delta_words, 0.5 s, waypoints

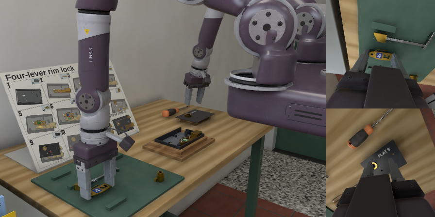R 132 349 1279, -10 97 21, 89 -1 46, 46. L -152 404 676, 0 100 0, 61 0 79, 65. Base. Camera 424, 0 29 96, 100 -1 0

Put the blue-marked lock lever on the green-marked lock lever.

R right 0 L right 5 up 42 away 15 tipaway 0 close 10 B500500500
